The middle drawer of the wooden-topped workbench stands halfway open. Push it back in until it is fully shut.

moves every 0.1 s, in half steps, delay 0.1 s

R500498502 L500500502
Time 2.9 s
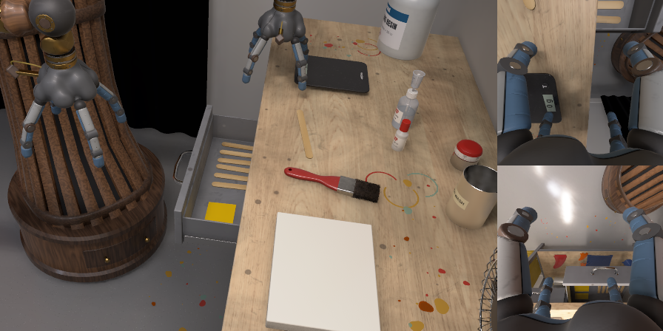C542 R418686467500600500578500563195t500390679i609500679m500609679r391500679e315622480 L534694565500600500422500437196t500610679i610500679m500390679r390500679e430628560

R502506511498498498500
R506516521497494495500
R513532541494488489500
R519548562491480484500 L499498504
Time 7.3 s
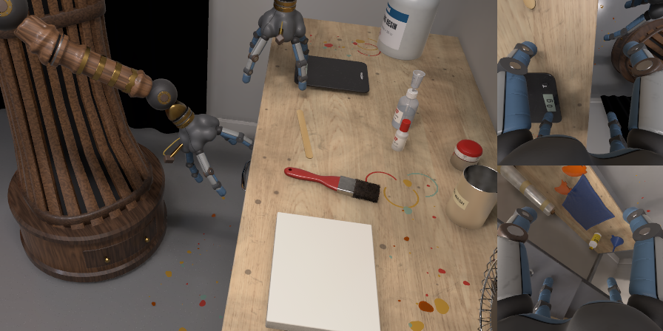C542 R505749518565576493511500599195t500390679i609500679m500609679r391500679e371638517 L535694565500600500422500437196t500610679i610500679m500390679r390500679e430628560

R543494498
R535494496r493500497
R527496497
R527498497
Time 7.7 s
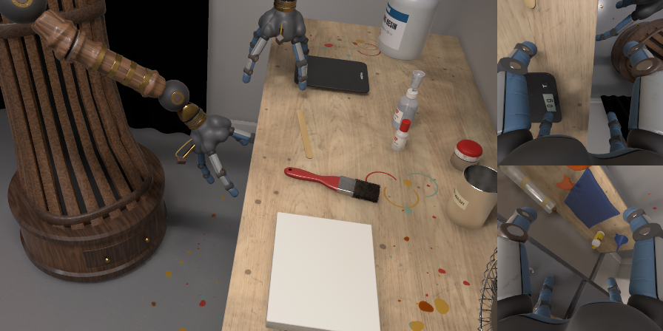C542 R512749518566575493511500599195t500390679i609500679m500609679r394500680e382633518 L534694565500600500422500437196t500610679i610500679m500390679r390500679e430628560

Rr487500495
R516502499r483499494
R516504501r480499493
Rr478498493
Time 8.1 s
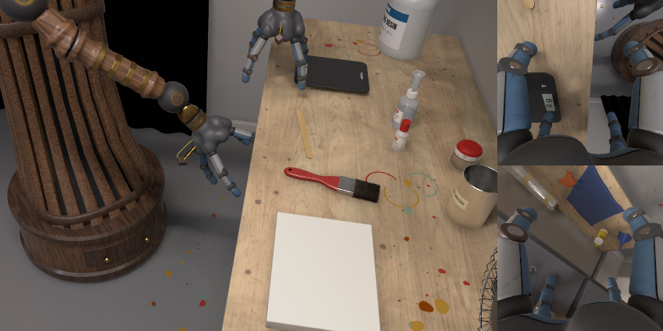C542 R513748517568573493512499599195t500390679i609500679m500609679r399502681e383633520 L534694565500600500422500437196t500610679i610500679m500390679r390500679e431628560

Rr476497492
R509502498r475497491
R498500498r474496489
R477498502r474496488
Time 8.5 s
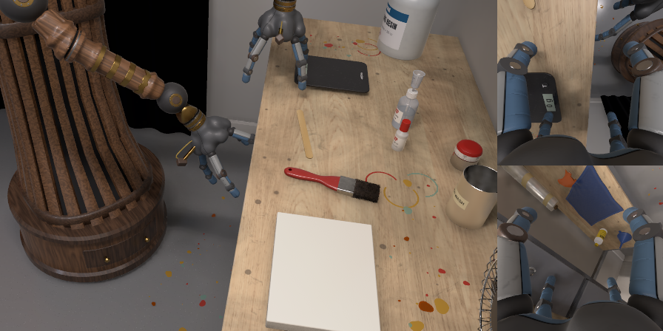C542 R512749517568573493511500599195t500390679i609500679m500609679r396501681e383634520 L534694565500600500422500437196t500610679i610500679m500390679r390500679e431628560

R448498507r475498488e441524491
R423498510501500508500e405544517
R411496510r507501504e392550545
R411496508r516502508e394546568
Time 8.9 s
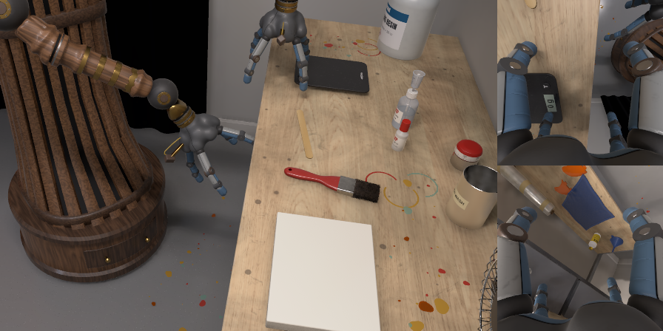C542 R501749519564576493510500599195t500390679i609500679m500609679r371498670e369640520 L535694565500600500422500437196t500610679i610500679m500390679r390500679e431628560

R417498507r517502508e407538587
R428500505r511501504e426528594
R449500503 L502500500
R467500502 L502500500
